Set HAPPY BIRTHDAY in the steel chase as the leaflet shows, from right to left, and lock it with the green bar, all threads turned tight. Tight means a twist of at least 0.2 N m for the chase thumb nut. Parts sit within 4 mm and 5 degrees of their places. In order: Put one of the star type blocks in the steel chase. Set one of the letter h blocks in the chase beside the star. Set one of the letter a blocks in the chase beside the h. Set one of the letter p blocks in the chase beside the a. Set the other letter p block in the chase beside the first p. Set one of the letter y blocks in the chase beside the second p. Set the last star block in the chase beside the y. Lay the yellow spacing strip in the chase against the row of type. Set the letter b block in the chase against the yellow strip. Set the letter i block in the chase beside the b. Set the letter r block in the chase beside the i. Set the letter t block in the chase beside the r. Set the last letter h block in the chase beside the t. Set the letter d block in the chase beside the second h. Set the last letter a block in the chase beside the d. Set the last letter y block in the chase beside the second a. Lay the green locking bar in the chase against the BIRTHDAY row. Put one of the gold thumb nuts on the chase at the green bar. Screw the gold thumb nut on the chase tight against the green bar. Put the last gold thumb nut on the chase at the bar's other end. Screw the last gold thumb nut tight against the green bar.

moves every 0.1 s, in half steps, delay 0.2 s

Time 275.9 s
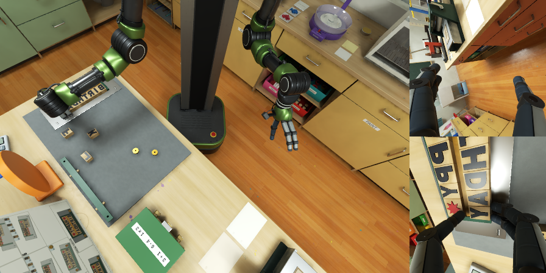C565 R357710371479596520568529433046t500468645i512531647m488531647e441646408 L593676329516562423489579561126t500575645i512426647m488426647e570650443

R506494497
R511488493
R511472491
R509462495
R506468497
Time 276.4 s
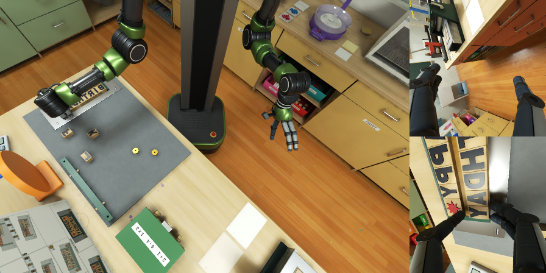C565 R358709370479596520568529433046t500468645i512531647m488531647e441646408 L593676329516562423489579561126t500575645i512426647m488426647e570650443

hold
hold
hold
R500498502
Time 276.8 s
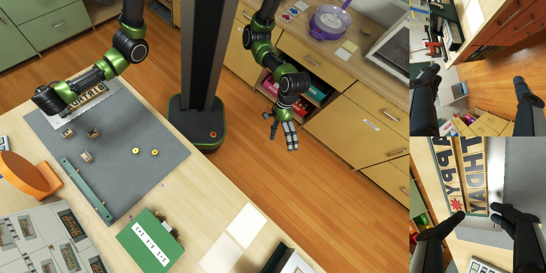C565 R359704369479596520568529433046t500468645i512531647m488531647e442646408 L593676329516562423489579561126t500575645i512426647m488426647e570650443

R502496500500498500500t500504500i500495500m500496500
R510490483498490498500m500495500
R523486461496478497500t500504500i500495500m500495500
R538488431491462489500t500504500i500496500m500495500
R547490409485448480500m500498500
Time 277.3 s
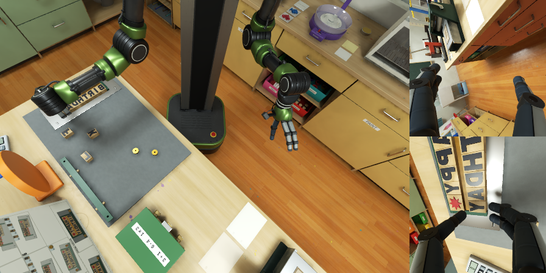C565 R360703368479596519570528435039t500471645i512527647m488527647e442646408 L593676329516562423489579561126t500575645i512426647m488426647e570650443

R555494392482440470500i500498500m500498500
R558496384481434464500t500502499i500497499m500498499
R559496378486432470500t500506499i500494499m500494499
R561496373491432479500t500501500i500498500m500499500
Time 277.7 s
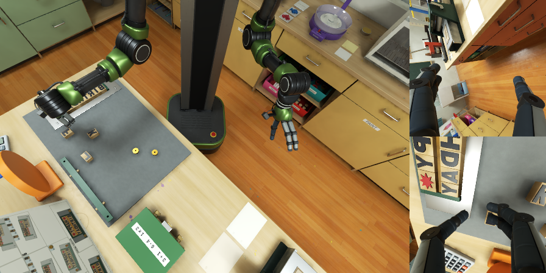C565 R368702351488599507590514458032t500475645i512524647m488524646e444647408 L593676329516562423489579561126t500575645i512426647m488426647e570650443

R563498373497432488500t500503500i500497500m500497500
R565498375499432494500t500497501i500503501m500503501
R565498375498432500500t500498501
R565496375497432506500i500503500
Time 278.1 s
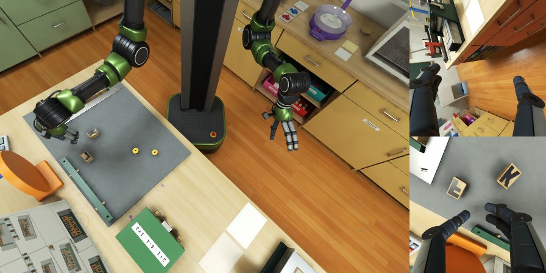C565 R379702329499600501600501497026t500478645i512520646m488521646e444645402 L593676329516562423489579561126t500575645i512426647m488426647e570650443

R567498375492432517500m500501500
R567498377489432524500
R564498383487434524500
R559498392484440520500
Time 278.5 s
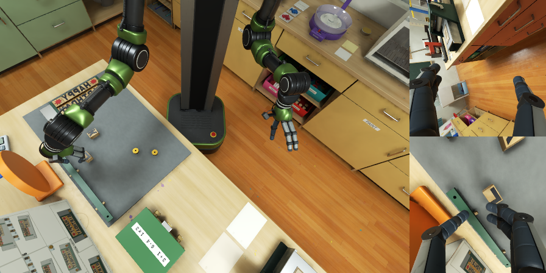C565 R390702307494600498593506537031t500476646i512523646m488523647e445642394 L593676329516562423489579561126t500575645i512426647m488426647e570650443

R549500411488450514500
R538502433491462509500
R521500459495476505500
hold
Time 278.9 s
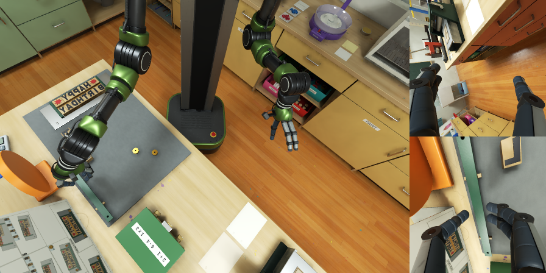C565 R399702289485598488574519565031t500476646i512523646m488523647e448641390 L593676329516562423489579561126t500575645i512426647m488426647e570650443

hold
hold
hold
R500510502
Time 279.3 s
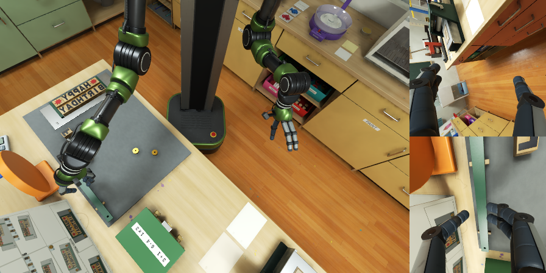C565 R401702285485598485568521570031t500476646i512523646m488523647e448640388 L593676329516562423489579561126t500575645i512426647m488426647e570650443

R500524502
R500534502
R500536502
R500532502
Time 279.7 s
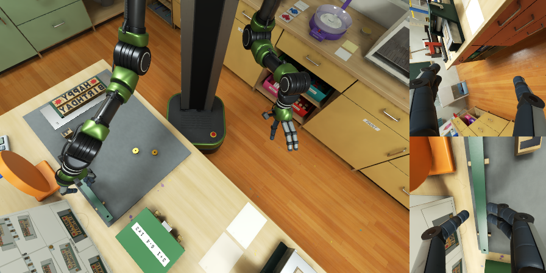C565 R401705285485598485568521570031t500476646i512523646m488523647e448640387 L593676329516562423489579561126t500575645i512426647m488426647e570650443

R501528504500500498500
R501520504
R501516504
hold
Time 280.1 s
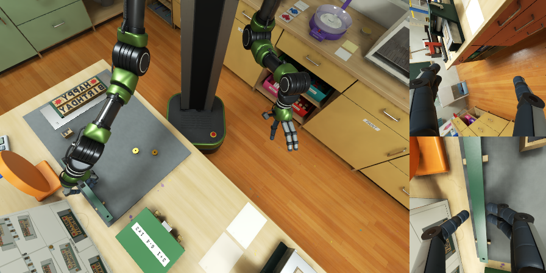C565 R401711285486598485568521570031t500476646i512523646m488523647e448639386 L593676329516562423489579561126t500575645i512426647m488426647e570650443

hold
hold
Rt500505500i500496500m500496500
Rm500495500
Rt500505500i500495500m500495500
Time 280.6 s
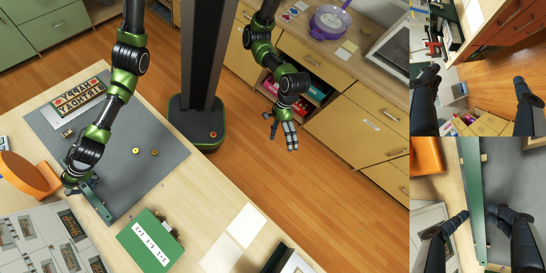C565 R401713285486598485568521570031t500476646i512523646m488523647e447639386 L593676329516562423489579561126t500575645i512426647m488426647e570650443

Rt500505500i500495500m500495500
Rt500501500i500495500m500498500
Rt500505498i500497499m500497499
Rt500513494i500491496m500490496
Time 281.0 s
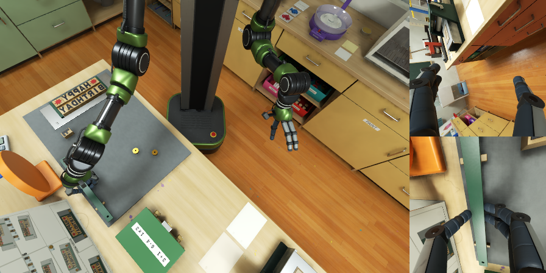C565 R401712286486598485568521570021t500480646i512519647m488519647e447639386 L593676329516562423489579561126t500575645i512426647m488426647e570650443

Rt500521491i500486494m500484494
Rt500522490i500484493m500483493
R500488502t500520491m500483493
R500482502t500515493i500486495m500486494
R500464502t500516493m500486495
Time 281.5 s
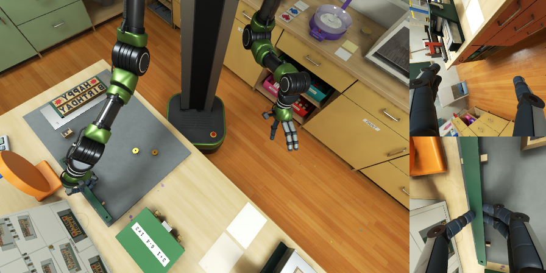C565 R401712285486598485568521570011t500487643i512516645m488516645e447639386 L593676329516562423489579561126t500575645i512426647m488426647e570650443

R501450504500502500500t500517492
R498444516500506500500 L501498504
R496448531500514500500
R490462562505528495500
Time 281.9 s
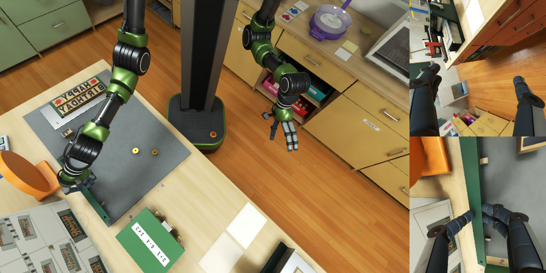C565 R401707286486598485569520569011t500487643i512515645m488514645e448640387 L593676329516562423489579561126t500575645i512426647m488426647e570650443

R483476591509544489500
R476486614512556482500
R472492629513562476500
R469496639511566476500
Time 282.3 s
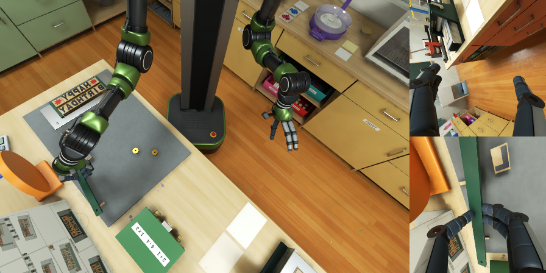C565 R399701297487599490581516556011t500487643i512515645m488515645e449642393 L593676329516562423489579561126t500575645i512426647m488426647e570650443

R470498645508570481500
R471500651504572487500
R471500655503572494500
R471498655502572502500
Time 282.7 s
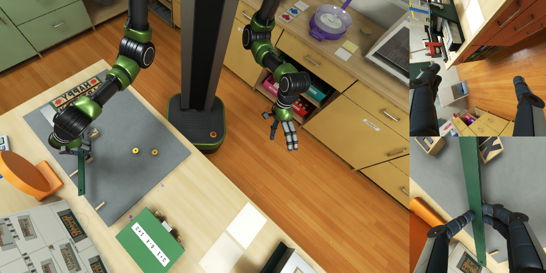C565 R394700320498600498598502521011t500487643i512515645m488515645e449646402 L593676329516562423489579561126t500575645i512426647m488426647e570650443

R473498651505572509500
R477498636509566523500
R479500622516560534500
R482500609524554543500t500518491i500488496
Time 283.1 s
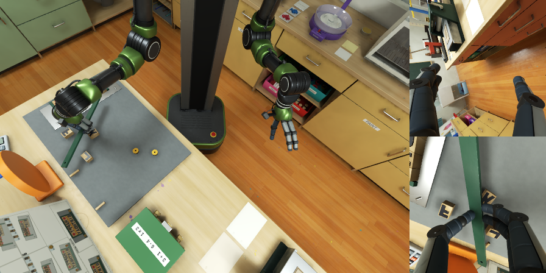C565 R389700343498600499599502484011t500487643i512515645m488515645e453649414 L593676329516562423489579561126t500575645i512426647m488426647e570650443

R483502601528550547500
R484504597532548542500
R484508595529546535500
R486520580521540524500
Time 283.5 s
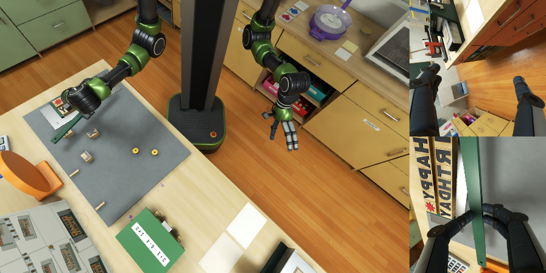C565 R385700363478597514585526454011t500487643i512515645m488515645e457650421 L593676329516562423489579561126t500575645i512426647m488426647e570650443

R488528564514530514500t500519491m500487496
R493524539507518507500
hold
hold
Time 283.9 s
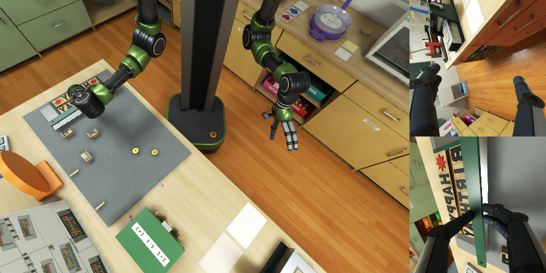C565 R382704379469589534565546439011t500487643i512515645m488515646e457650422 L593676329516562423489579561126t500575645i512426647m488426647e570650443

hold
R500504502504498501500
R500510502
R500514500504498501500
